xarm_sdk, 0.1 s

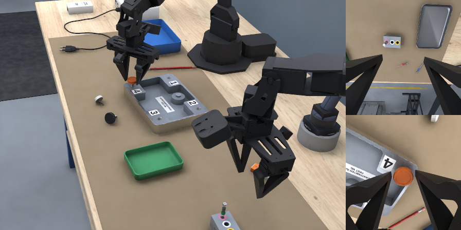R 402 -327 907, -1 0 -100, 64 -77 -1, 38. L 354 245 1032, 4 3 -100, -1 100 3, 66. Camera 686 709 1552, -30 -76 -58, -94 33 5
right.set_servo_cartesian([401.6, -327.2, 907.0, -179.5, 0.3, 39.7])
right.set_gripper_position(486)
left.set_servo_cartesian([354.0, 244.9, 1031.6, 178.2, 2.4, -179.7])
left.set_gripper_position(850)

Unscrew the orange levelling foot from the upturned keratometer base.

right.set_servo_cartesian([401.5, -327.1, 906.8, -179.5, 0.3, 31.2])
right.set_gripper_position(249)
left.set_servo_cartesian([354.0, 244.9, 1031.6, 178.1, 2.3, -179.7])
